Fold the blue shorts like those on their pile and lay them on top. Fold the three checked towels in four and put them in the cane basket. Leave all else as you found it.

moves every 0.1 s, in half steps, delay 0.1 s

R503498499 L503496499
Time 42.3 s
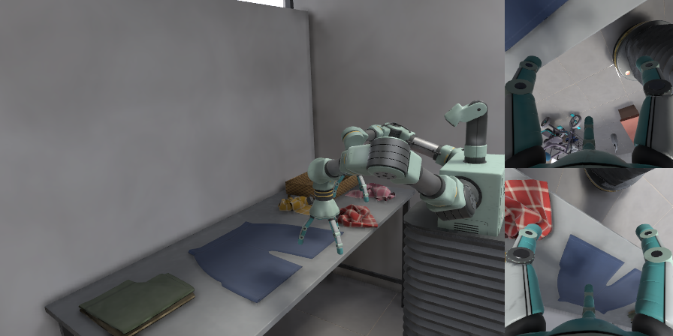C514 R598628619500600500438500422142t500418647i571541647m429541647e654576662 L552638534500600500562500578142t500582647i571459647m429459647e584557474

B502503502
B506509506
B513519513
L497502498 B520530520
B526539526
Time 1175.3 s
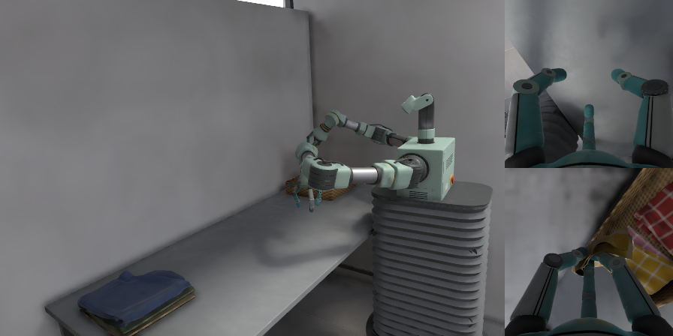C514 R578611799445572542558569457000t500489648i504504648m494503648e675596764 L553642632500600500410500544077t500546647i540477647m459477647e558590562

R467544522502504504500
R468546525504504505500
R468544525504504505500
R469546523504504505500
R469544523
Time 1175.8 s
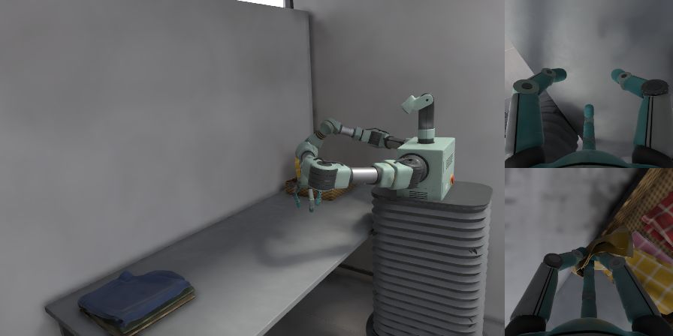C514 R571621804444570544555572457000t500489648i504504648m494503648e670600762 L553642632500600500410500544077t500546647i540477647m459477647e558590562

R471542520502502504500
R474536519502502504500
R479532515502500504500
R485524512
R490518508
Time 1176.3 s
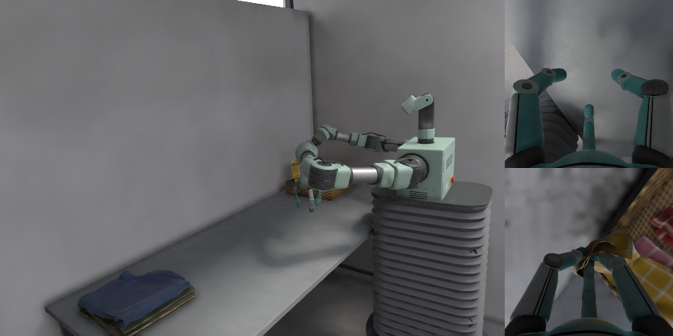C514 R566628808443568546553573457000t500489648i504504648m494503648e665605760 L553642632500600500410500544077t500546647i540477647m459477647e558590562

R493510503502500501500
hold
hold
R503496499
hold
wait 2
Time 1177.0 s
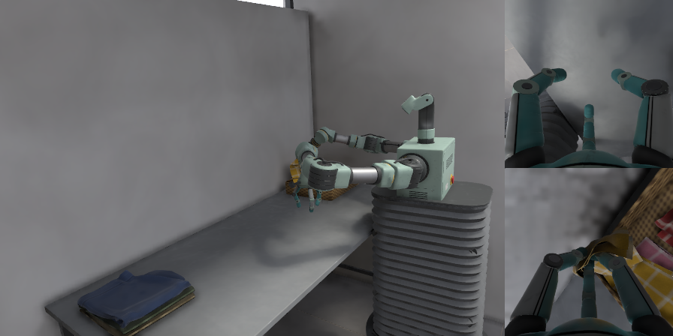C514 R564630809443568546553574458000t500489648i504504648m494503648e663606759 L553642632500600500410500544077t500546647i540477647m459477647e558590562

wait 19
Ri460475454
hold
hold
hold
hold
hold
hold
hold
hold
hold
hold
hold
R505490496
R510486492
R516476489498500499500
R520470487
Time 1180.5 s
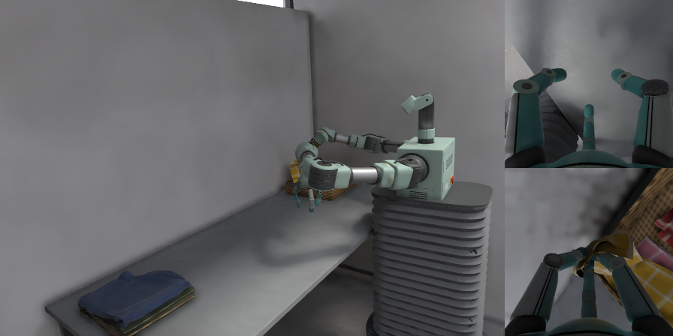C514 R565629808443568546553574458000t500489648i504504648m494503648e665605760 L553642632500600500410500544077t500546647i540477647m459477647e558590562

R524462484497498498500
R527456479
R534448476498498496500
R538440474498498496500
R540436471496498495500
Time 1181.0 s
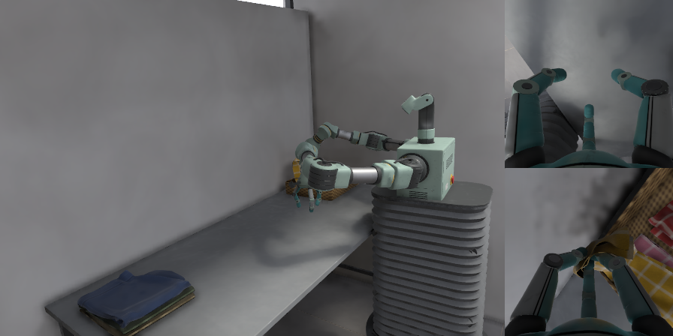C514 R570622805443569545554572457000t500489648i504504648m494503648e669601762 L553642632500600500410500544077t500546647i540477647m459477647e558590562

R541436472496498495500
R542434470496498495500
R544434471496498495500
R542434470496498495500
R541434472496500495500
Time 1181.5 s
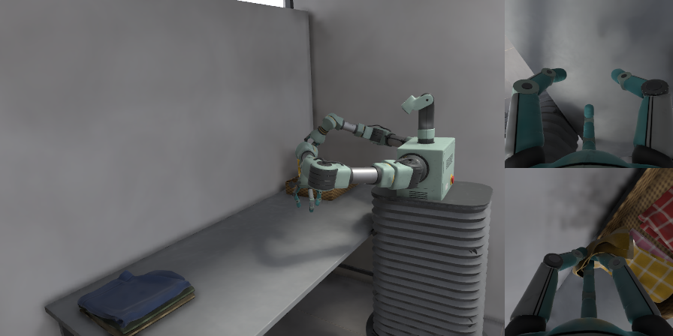C514 R577610800445572542557570456000t500489648i504504648m494503648e675593764 L553642632500600500410500544077t500546647i540477647m459477647e558590562

R543432473496500495500
R543432473494500494500
R543434473494500494500
R543434473494500494500
R543434473496500495500
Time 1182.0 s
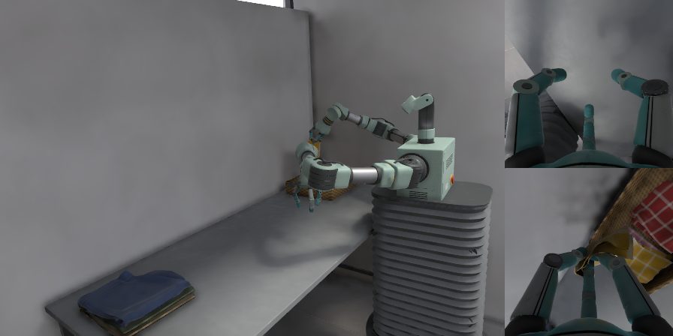C514 R585598794447575540559566454000t500489648i504504648m494503648e680584764 L553642632500600500410500544077t500546647i540477647m459477647e558590562

R545434474496500495500
R545436474496500495500
R546436475497500493500
R546438475497502493500
R548440476496502495500
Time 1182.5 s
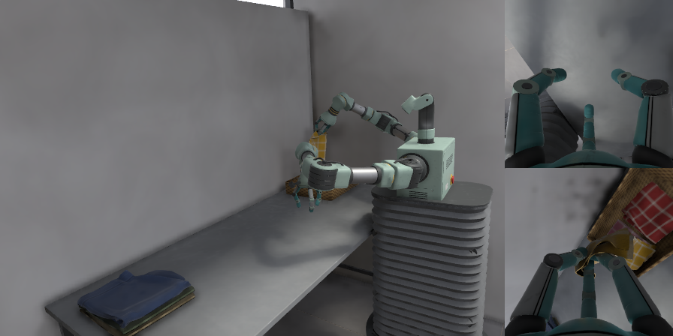C514 R594585789450578538561563453000t500489648i504504648m494503648e684574763 L553642632500600500410500544077t500546647i540477647m459477647e558590562

R548440476496502495500
R550440477496502495500
R548440476
R547442478496502495500
R544444478
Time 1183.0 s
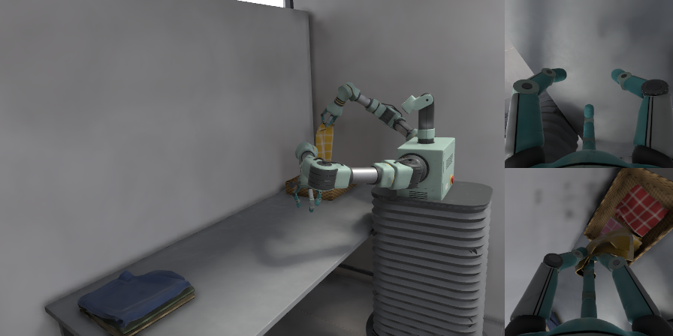C514 R603574785453580537563560450000t500489648i504504648m494503648e689566761 L553642632500600500410500544077t500546647i540477647m459477647e558590562

R540450481
R534456483498500499500
R530464486498500499500
R524472489
R520476491499500497500
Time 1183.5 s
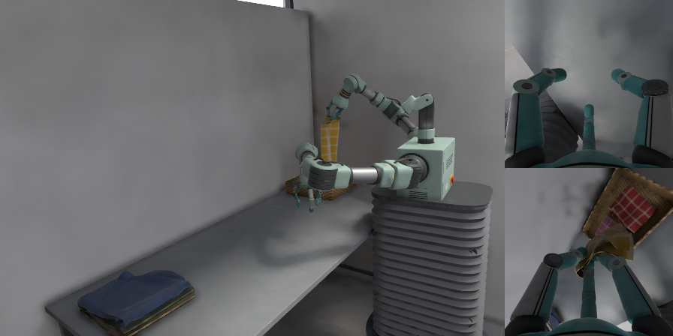C514 R610565781454581536563558449000t500489648i504504648m494503648e693560759 L553642632500600500410500544077t500546647i540477647m459477647e558590562

hold
hold
hold
hold
hold
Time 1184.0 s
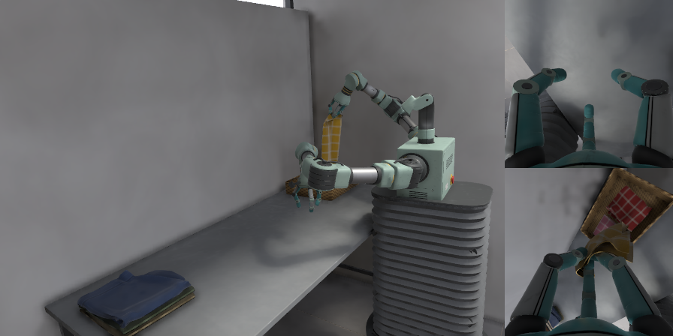C514 R612563781455582536564557449000t500489648i504504648m494503648e693559758 L553642632500600500410500544077t500546647i540477647m459477647e558590562

hold
hold
hold
hold
hold
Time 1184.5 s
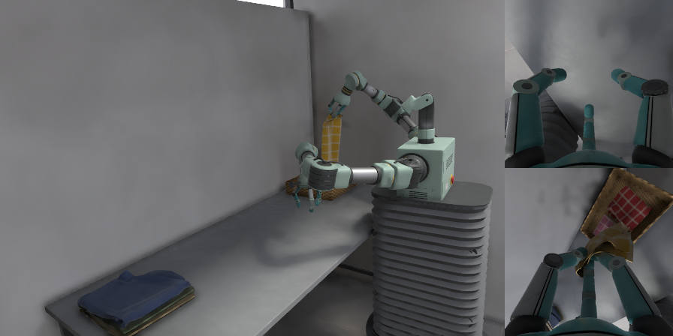C514 R612563781455582536564557449000t500489648i504504648m494503648e693559758 L553642632500600500410500544077t500546647i540477647m459477647e558590562

hold
hold
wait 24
R502498497
R503500495
R504504490
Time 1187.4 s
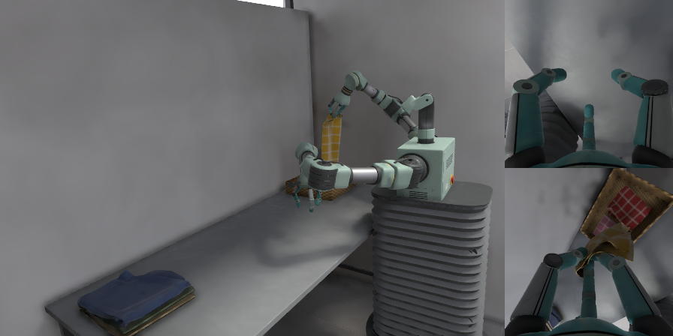C514 R612563780455582536564557449000t500489648i504504648m494503648e693559758 L553642632500600500410500544077t500546647i540477647m459477647e558590562

R505506489
R504508486
R504508486
R506512487498500499500
R506512487
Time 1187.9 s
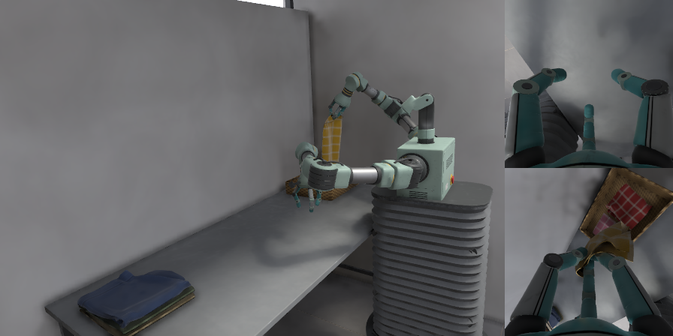C514 R612565778455582536564557449000t500489648i504504648m494503648e694560759 L553642632500600500410500544077t500546647i540477647m459477647e558590562

R507516488e496518510
R508516486
R507518488
R504520493498500499500
R496520500
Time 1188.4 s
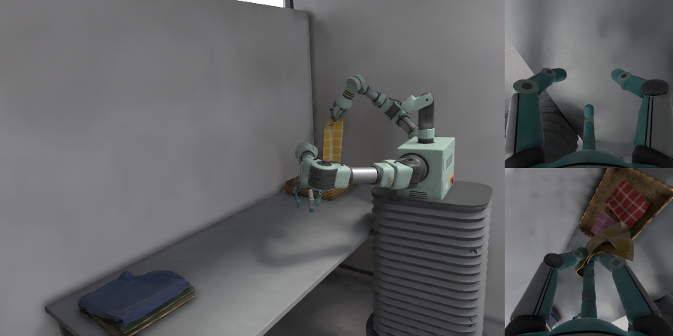C514 R613569776456582535564557449000t500489648i504504648m494503648e695563761 L553642632500600500410500544077t500546647i540477647m459477647e558590562

R486522508500500500500
R474520519
R465518525
R463520529501500503500
R462520526502500504500
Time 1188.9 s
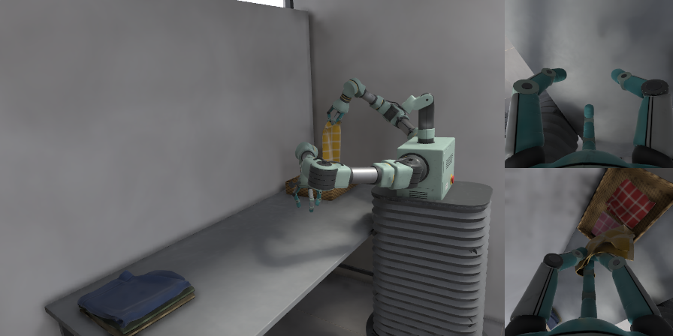C514 R608574780456583535565556448000t500489648i504504648m494503648e691566761 L553642632500600500410500544077t500546647i540477647m459477647e558590562

R465522525
R466524524504500505500
R468526525504500505500
R469530523504500505500
R469530523504500505500
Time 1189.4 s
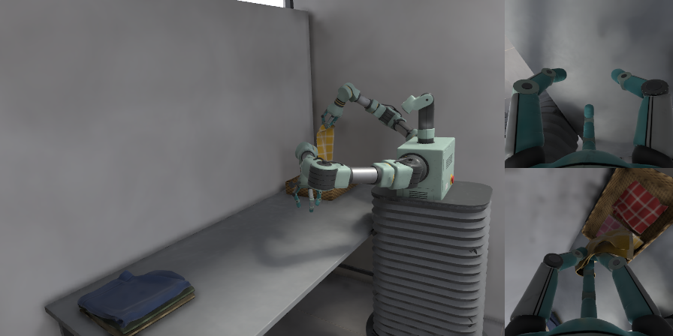C514 R600579785454581537563559450000t500489648i504504648m494503648e687570762 L553642632500600500410500544077t500546647i540477647m459477647e558590562

R469532523504500505500
R469532523504500505500
R470532521504500505500
R473532521504500505500
R473532521
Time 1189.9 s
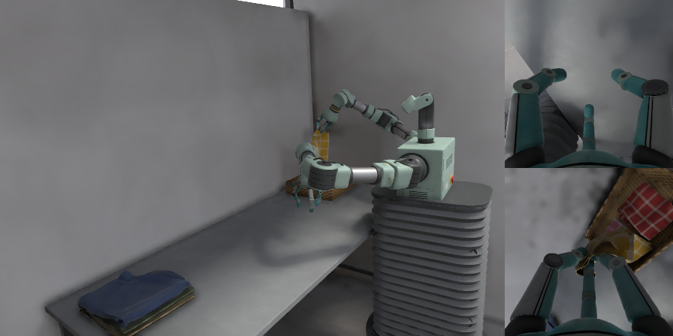C514 R594586790451578539561562451000t500489648i504504648m494503648e683576763 L553642632500600500410500544077t500546647i540477647m459477647e558590562

R473534521504500505500
R474536519
R475538517502500504500
R475538517502500504500
R475538517504500505500
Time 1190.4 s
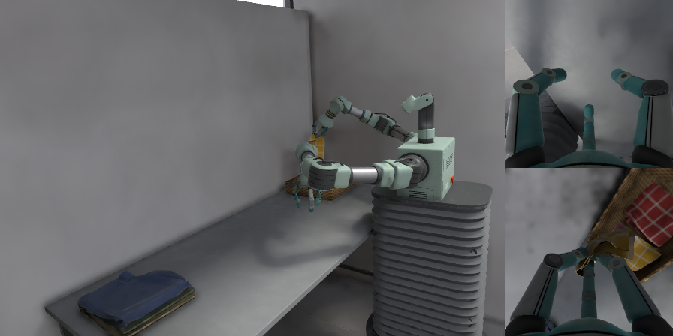C514 R588593794449576540560564452000t500489648i504504648m494503648e680581764 L553642632500600500410500544077t500546647i540477647m459477647e558590562

R477540518
R478540517504500505500
R479542518
R478540517504500505500
R478542517502500504500
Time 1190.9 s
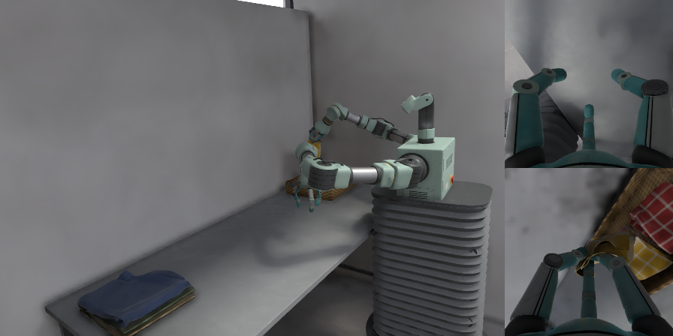C514 R583602798448574542558567454000t500489648i504504648m494503648e677587764 L553642632500600500410500544077t500546647i540477647m459477647e558590562

R478540517502500504500
R478540517502500504500
R477540518504500505500
R475540517
R474540519502500504500
